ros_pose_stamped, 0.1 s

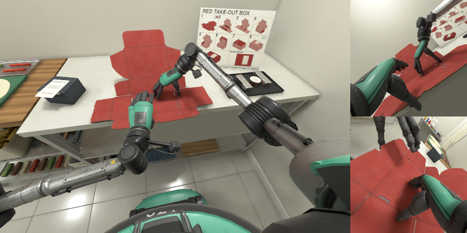R 568 -72 18, 1 2 -100, -6 100 2, 94, tips 15 -8 124, 21 102 126, 3 101 125, -12 102 122, -27 98 106. L 446 15 66, 69 -10 -71, -71 10 -70, 96, tips 14 19 120, 21 -106 124, 4 -106 125, -13 -107 122, -28 -102 104. Base. Head -11 46. Camera 130 -15 428, 59 -13 -79, -18 -98 2
right_pose: {position: {x: 0.5682, y: -0.0721, z: 0.0180}, orientation: {x: -0.030, y: 0.999, z: 0.009, w: 0.007}}
right_gripper: {position: 0.0945}
right_thumb: {thumb_x: 0.0148, thumb_y: -0.0082, thumb_z: 0.1242}
right_index: {index_x: 0.0209, index_y: 0.1017, index_z: 0.1255}
right_middle: {middle_x: 0.0030, middle_y: 0.1008, middle_z: 0.1247}
right_ring: {ring_x: -0.0124, ring_y: 0.1018, ring_z: 0.1217}
right_little: {little_x: -0.0274, little_y: 0.0976, little_z: 0.1057}
left_pose: {position: {x: 0.4460, y: 0.0152, z: 0.0658}, orientation: {x: -0.609, y: 0.697, z: -0.285, w: 0.248}}
left_gripper: {position: 0.0960}
left_thumb: {thumb_x: 0.0142, thumb_y: 0.0188, thumb_z: 0.1205}
left_index: {index_x: 0.0213, index_y: -0.1060, index_z: 0.1241}
left_middle: {middle_x: 0.0040, middle_y: -0.1063, middle_z: 0.1252}
left_ring: {ring_x: -0.0125, ring_y: -0.1069, ring_z: 0.1216}
left_little: {little_x: -0.0276, little_y: -0.1016, little_z: 0.1037}
base: {forward: 0.0000, left: 0.0000, turn_left: 0.000}
head: {pan: -0.185, tilt: 0.797}

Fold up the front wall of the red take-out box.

right_pose: {position: {x: 0.5669, y: -0.0733, z: 0.0098}, orientation: {x: -0.031, y: 1.000, z: 0.000, w: 0.005}}
right_thumb: {thumb_x: 0.0153, thumb_y: -0.0074, thumb_z: 0.1246}
right_index: {index_x: 0.0211, index_y: 0.1008, index_z: 0.1252}
right_middle: {middle_x: 0.0039, middle_y: 0.1018, middle_z: 0.1258}
right_little: {little_x: -0.0281, little_y: 0.1006, little_z: 0.1041}
left_pose: {position: {x: 0.4677, y: 0.0163, z: 0.0905}, orientation: {x: -0.609, y: 0.696, z: -0.287, w: 0.248}}
left_gripper: {position: 0.0951}
left_thumb: {thumb_x: 0.0153, thumb_y: 0.0088, thumb_z: 0.1235}
left_index: {index_x: 0.0212, index_y: -0.1055, index_z: 0.1246}
left_middle: {middle_x: 0.0036, middle_y: -0.1067, middle_z: 0.1249}
left_ring: {ring_x: -0.0125, ring_y: -0.1068, ring_z: 0.1216}
left_little: {little_x: -0.0282, little_y: -0.1044, little_z: 0.1020}
base: {forward: -0.0001, left: 0.0000, turn_left: 0.000}
head: {pan: -0.188, tilt: 0.797}
